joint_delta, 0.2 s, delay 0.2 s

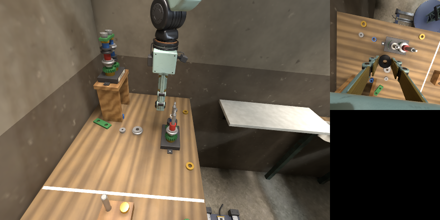R joints -15 37 99 0 44 131, 791 208 175, 1 0 -100, -90 44 -1, 48. Torso joints 143. Base. Camera 301 462 566, 68 -39 -62, -44 -89 8

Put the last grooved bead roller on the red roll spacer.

R499469508502528318487 B500500500
